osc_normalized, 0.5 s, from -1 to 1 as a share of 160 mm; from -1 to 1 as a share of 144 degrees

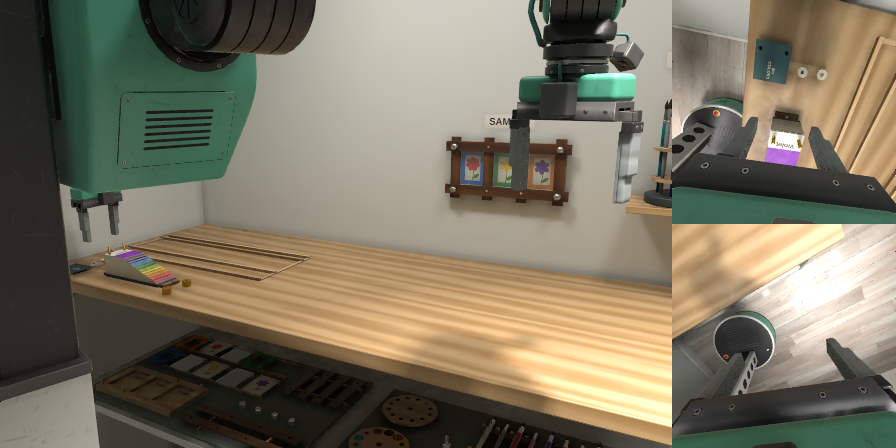R 362 -449 321, 0 0 -100, 0 -100 0, 110. L 209 649 102, 1 2 -100, 95 31 2, 68. Base. Camera -258 -757 424, 64 73 -22, 75 -66 -1

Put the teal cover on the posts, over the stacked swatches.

[0.003, 0.001, -0.001, 0.000, 0.000, 0.000, -1.00, -0.333, 0.501, -0.164, -0.001, 0.000, -0.004, -0.25, 0.000, 0.000, 0.000]
